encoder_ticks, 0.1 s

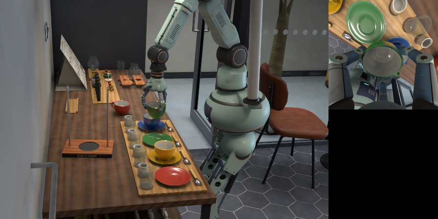R joints -26 24 120 -6 32 101, 365 178 154, -1 -2 -100, 33 -94 1, 79, tips 0 -50 147, 40 22 146, -41 22 146. Torso joints 304. Base. Camera 499 1905 834, -9 -92 -37, -100 8 5
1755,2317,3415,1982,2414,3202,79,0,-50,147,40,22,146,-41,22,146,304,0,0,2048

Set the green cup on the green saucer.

1690,2365,3371,1983,2412,3229,64,0,-40,145,23,13,143,-24,14,143,304,0,0,2048
